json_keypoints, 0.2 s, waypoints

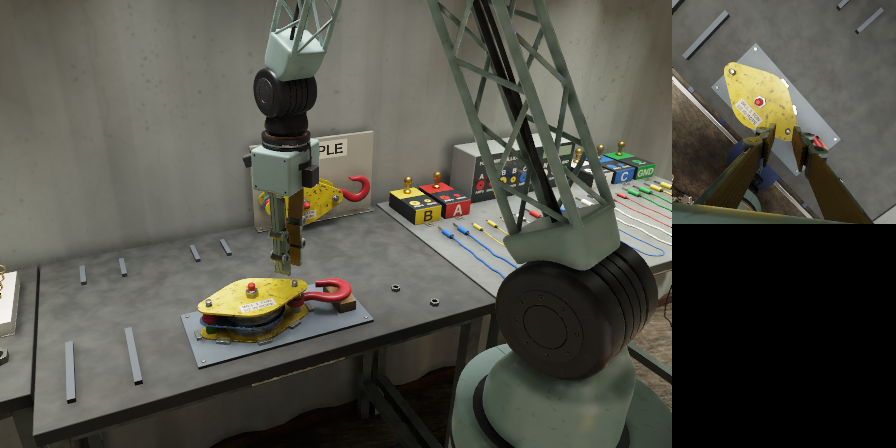R 202 -540 143, 1 0 -100, -77 -64 -1, 34. Camera 520 376 694, -38 -82 -44, -91 42 1
{"arm": {"points": [200.3, -539.7, 263.1, 222.1, -522.5, 143.3, 181.2, -556.9, 142.8]}}

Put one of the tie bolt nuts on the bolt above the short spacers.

{"arm": {"points": [103.2, -538.5, 253.1, 115.6, -514.9, 133.0, 91.0, -562.5, 133.1]}}
